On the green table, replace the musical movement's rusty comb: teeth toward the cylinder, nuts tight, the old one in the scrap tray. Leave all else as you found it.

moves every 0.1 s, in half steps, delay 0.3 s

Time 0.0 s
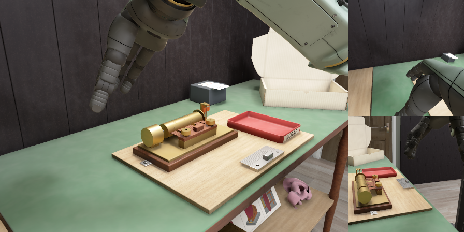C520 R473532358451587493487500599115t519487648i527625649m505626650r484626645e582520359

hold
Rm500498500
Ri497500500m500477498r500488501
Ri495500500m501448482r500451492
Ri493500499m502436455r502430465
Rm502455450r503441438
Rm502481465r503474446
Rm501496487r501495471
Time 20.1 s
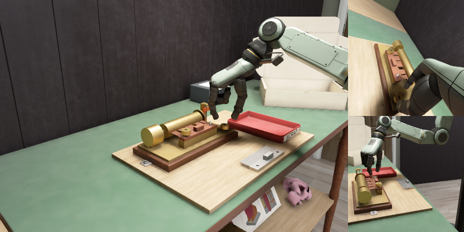C520 R538574455500600500400500508019t519529649i520584650m509551584r487549576e625538396

R464488466500538500500m500501502r500500501
R460494464500538500500
R460498462500538500500m500501502
R458500463500538500500m500501502
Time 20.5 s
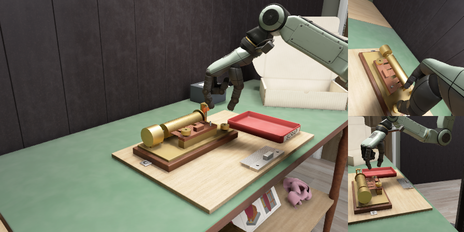C520 R532567449500600500407500536019t519529649i520584650m508551587r487549579e625539392

R460500464500538500500
R460500464500536500500
R460500462500536500500
R460500464500538500500
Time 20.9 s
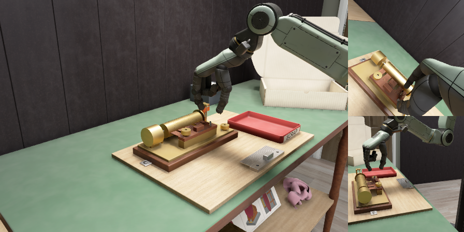C520 R523567441500600500421500561020t519529649i520584650m508552589r487549580e621538390

R462502466500538500500
R466506468500538500500
R471512473500538500500
R478518480500538500500
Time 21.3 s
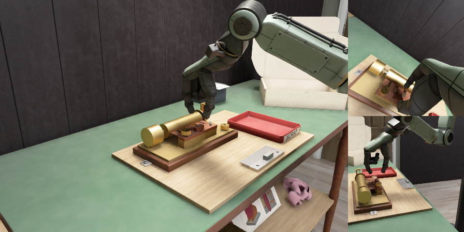C520 R514567433500600500442500581020t519529649i520584650m508552590r487549580e612537388

R484522486500536500500
R493524493500536500500
R498524498500536500500
R500524500500524500500
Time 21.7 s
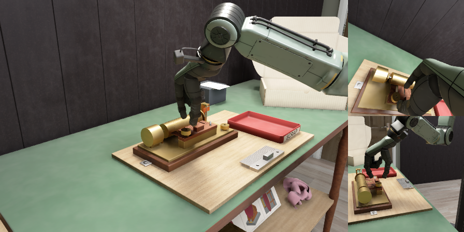C520 R508570428500600500467500595020t519529649i520584650m508552590r487549580e604534386

R500524500
R502516500
hold
hold
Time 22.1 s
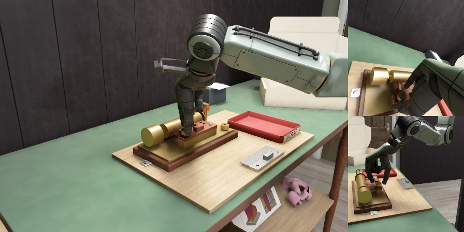C520 R508575427500600500488500599020t519529649i520584650m508552590r487549580e600532386

hold
Rt500501500i501497500
R498500500t500505500i501493500
hold
Rt500504500i501494500
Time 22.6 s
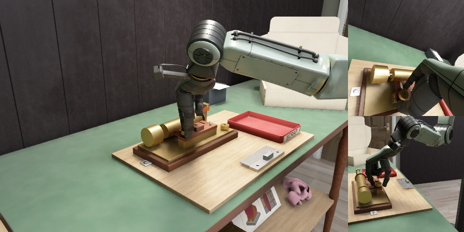C520 R508577427500600500488500599020t519529649i520584650m508552590r487549580e600533386

Rt500504500i501494500
Rt500504500i501494500
Rt500504499i500494498m500500499
Rt501515496i502483494m500500497r500500497
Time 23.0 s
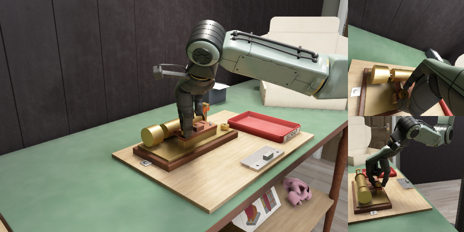C520 R508577427500600500488500599012t520534649i521577651m508552590r487549580e600532386

Rt503526491i505472489m500499496r500500496
Rt503530489i505469487m500500496
R500498500500496500500t504530489i505469487m500500496r500500497
R498498500500468500500m500500496r500500497
R498498500500440500500t508530489m500500496r500500497
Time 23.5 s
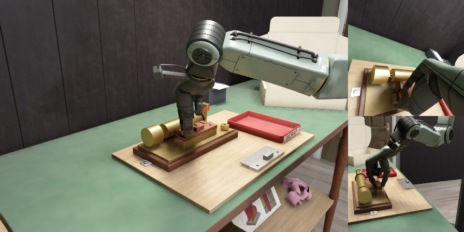C520 R508577427500600500488500599008t519536648i522574650m508552587r487549577e600532386

R504498500500428502500m500500496r500501497
R502498500500430502500m500500496r500501497
R500500498500434502500
R500500498498436500500t501530489m500501497r500501497
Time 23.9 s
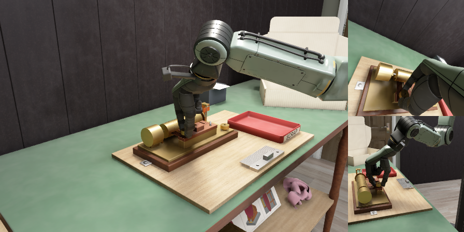C520 R508577427501600500459500591008t520536648i521574650m508552581r487549573e609536387

R500498498498438500500
R500498500498438502500
R500498500500438502500t500530489m500501499r500501499
R500498500500452500500
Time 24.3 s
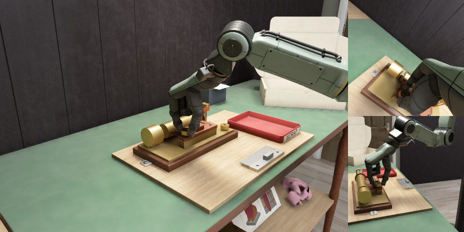C520 R508577427501600500420501560008t523537648i521574650m509553577r487550569e615537389

R500498500500478500500
Rt499527490i505472488m500500499r500501499
Rt499520494i504479493
Rt498513496i503486495m500500499r500501499
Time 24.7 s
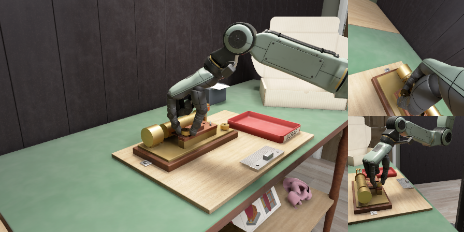C520 R508577427500600500403500525008t522536648i521574650m509554576r487551568e615537391

Rt499507498i501492498
R500500500t501500500i499500500m500500501r500499501
Rt501500500m500500501r500499501
R502500500i500500499
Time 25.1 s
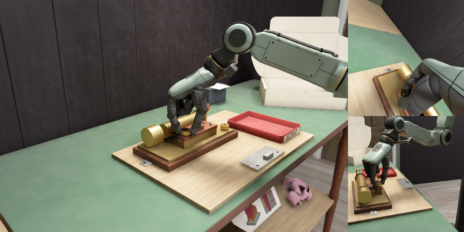C520 R508577427500600500403500525009t521536648i521574650m509554575r486552567e615537391

Rt500500499i500500499
Ri500500499
R509498487t500496500i499504500
R522498461t499496500i499505500m500501504r500498505
R537500458t498498501i499504500m500499508r500499506
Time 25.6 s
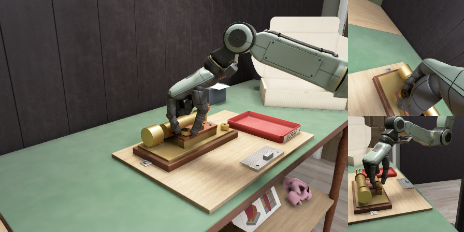C520 R508577427500600500403500525013t522534648i521577650m509554576r486551568e615537391

R554502478i500499499m499500507r500499506
R553502510m499499505r500499506
R537502542i500494499r500499506
R504500554m500500503r500499504
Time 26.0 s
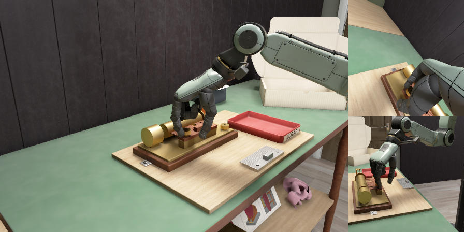C520 R513577421500600501403500525020t520531649i519586651m509554582r487550573e621538388

R469502550i499500500
R448502524i499502501m500500503
R444502488i499506502r500500501
R463500460500498500500i499507502m500500502
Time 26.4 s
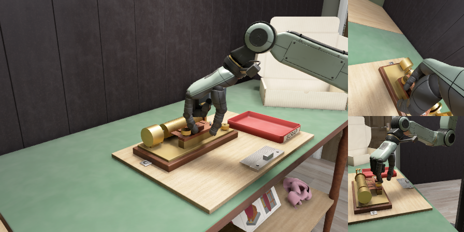C520 R517577430500600500403500525014t520531649i521575648m508553586r487549579e622539389

R495502440m500500502
R527502451m500499501
R552500476i500497499
R552500512i500496499
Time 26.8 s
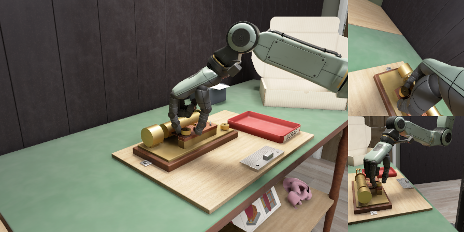C520 R510577424500600500403500524019t520531649i519585651m508553589r487549580e618538389

R535500542
R502500552
R467502546
R450502522
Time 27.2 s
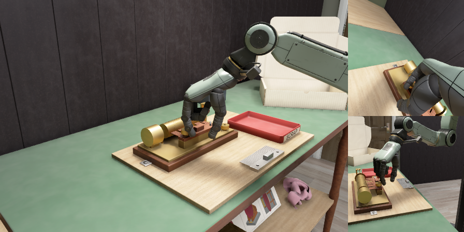C520 R520577424500600500403500524016t520531649i521579650m508552589r487549580e626539387

R444500488i499509502
R459500460i498510502
R489500437i499507501
R524500447
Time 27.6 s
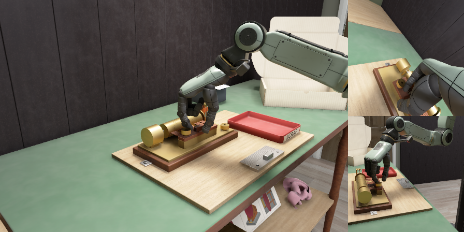C520 R512577431500600500403500525015t520531649i521577650m508552589r487549580e618538391

R552498476
R552498514i500497500
R533502543i500496500
R500502552i500497499
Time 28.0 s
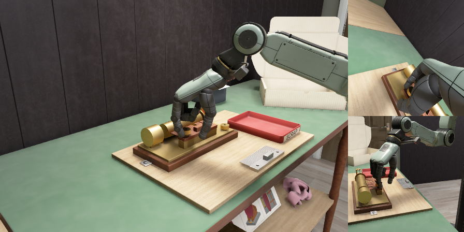C520 R515577420500600501403500524018t520531649i520585651m508552589r487549580e623539387

R467502546
R448500522i499503500
R444500488i498509502
R459500460i498510502
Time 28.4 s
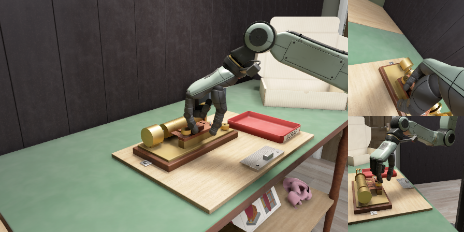C520 R517577429500600500403500524012t520531649i521573648m508552589r487549580e622539389

R487500437i499508501
R522500447
R549498474i500497500
R552498514i500496500
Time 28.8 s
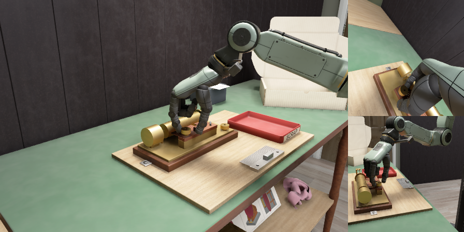C520 R510577426500600500403500525018t520531649i519585651m508552589r487549580e617538390

R535500544i500496500
R502502552i500498500
R465502544
R446498520i499502500
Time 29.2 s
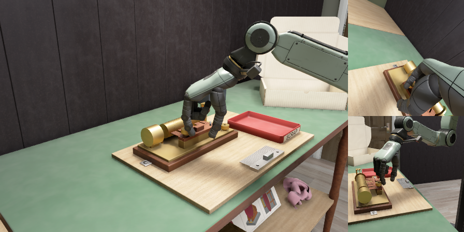C520 R520576424500600500403499524016t520531649i520580650m508552589r487549580e626539387

R439496491i499508501
R449496476i499509501
R469498475i499506501
R491498489i500502500
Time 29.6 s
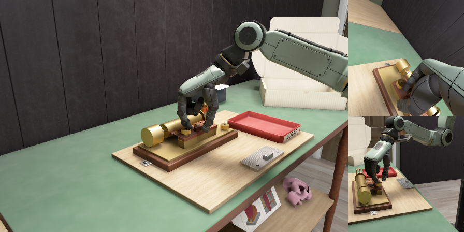C520 R513576431500600500403500525013t520531649i521575649m508552589r487549580e620538390

Ri500499500
R502498504i500498500
Ri500498500
hold
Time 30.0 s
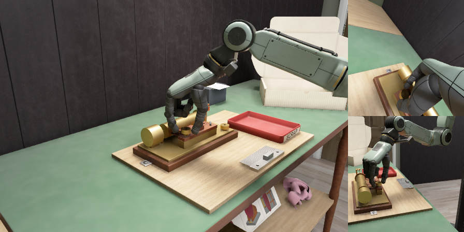C520 R508576427500600500403500524017t520531649i520583650m508552589r487549580e615537391

R498500500
R500500502
hold
R500500502
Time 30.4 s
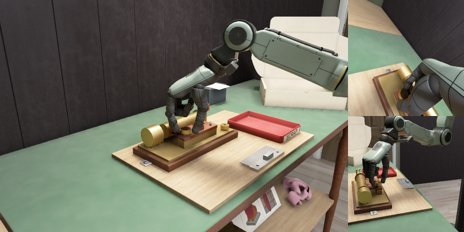C520 R508576427500600500403500524016t520531649i520581650m508552589r487549580e615537391

hold
R502500496
R513502474
R529506456
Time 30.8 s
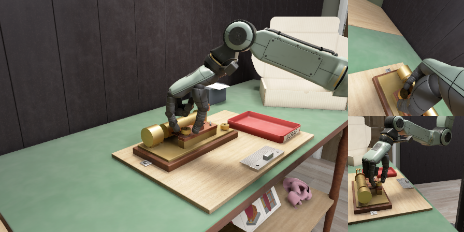C520 R508576428500600500403500524016t520531649i520581650m508552589r487549580e615537391

R547506467
R557504492i500496499
R547502525i500495499
R524500550i499496499
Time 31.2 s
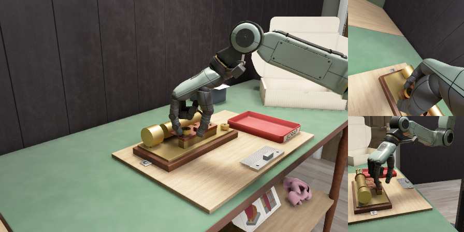C520 R512577422500600500403500524018t520531649i520585651m508552589r487549580e619538389

R488502554
R456502539
R444502506i499504501
R449502474i498508502
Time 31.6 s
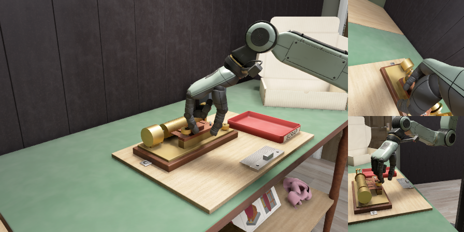C520 R518577429499600500403499524014t520531649i521576649m508552589r487549580e624539389

R476500446i498508502
R511500440i499503500
R542500463
R556500496i500497499
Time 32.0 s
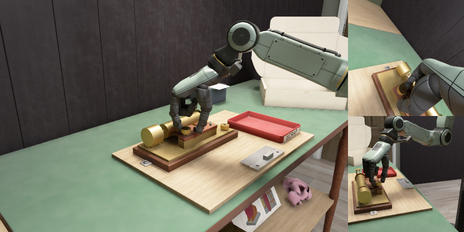C520 R509577426500600500403500524018t520531649i520584651m508552589r487549580e617538390

R544500529i500497499
R522502552i499497500
R486502550i499499500
R456502537
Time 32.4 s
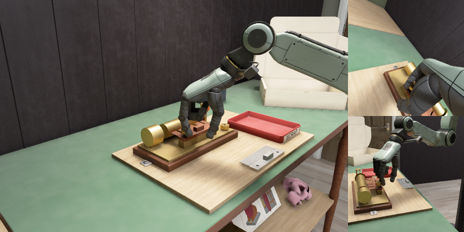C520 R519576423499600500403499524017t520531649i520581650m508552589r487549580e626539387

R442500507
R443496480i499503500
R465496478
hold
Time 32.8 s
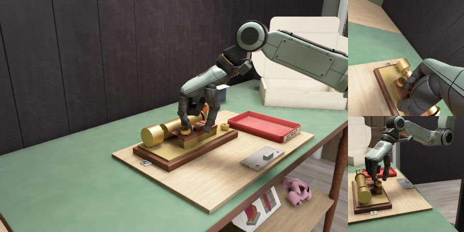C520 R512577430500600500403500524016t520531649i520580650m508552589r487549580e618538391

hold
hold
Rt500503499i500499500
Rt500506499i501496500
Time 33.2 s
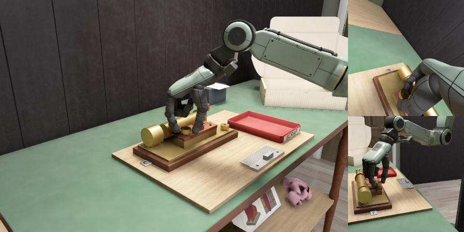C520 R508576427500600500403500524016t520531649i520581650m508552589r487549580e615537391

Rt500506500
Ri500496500
Rt500498500i500496500
Ri500496500
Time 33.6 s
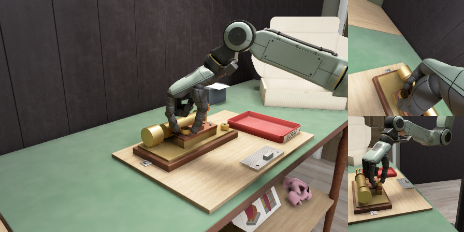C520 R508576427500600500403500524011t520535649i521578650m508552589r487549580e615537391

Rt500504499i500498499r500500499
Rt501510498i501496498m500500498r500500497
Rt501513497i501492497m500500496r500500496
hold
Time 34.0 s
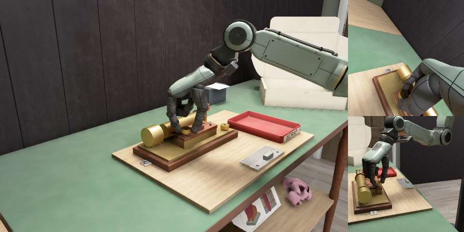C520 R508576428500600500403500524011t519533649i521575650m508552589r487549580e615537391

Rt500510498m500500496r500500497
R500496500m500500496r500500497
R500492500m500500496r500500497
Rm500500496r500501497
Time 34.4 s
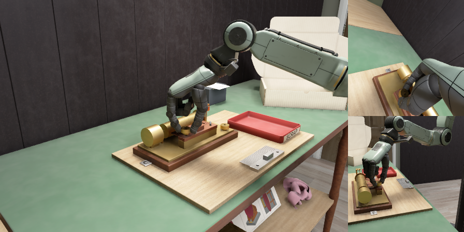C520 R508576427500600500403500524008t520537648i521576649m508552585r487549576e615537391

Rt501509498m500500496r500501497
hold
Rm500501497r500501497
hold
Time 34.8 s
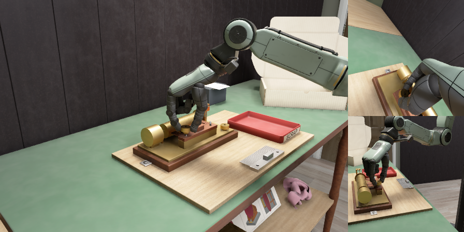C520 R508575427500600500403500524008t519537649i521576649m508553580r487550572e615537391

hold
R500498498m500501499r500501498
hold
hold
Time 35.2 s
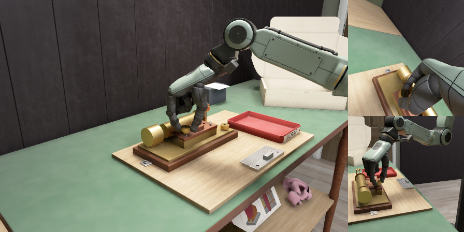C520 R508575427500600500403500524009t519537649i521576649m508553577r487551569e615537391

hold
R500494500
R500488500
R498480496500498500500
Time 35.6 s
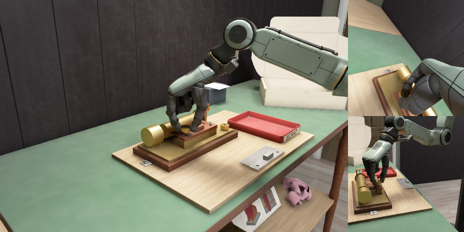C520 R508575427500600500403500524009t519537649i521576649m508554576r487551567e615537391

R491476489500496500500
R477480472500490500500
R465492456500486500500
R462514450500484500500
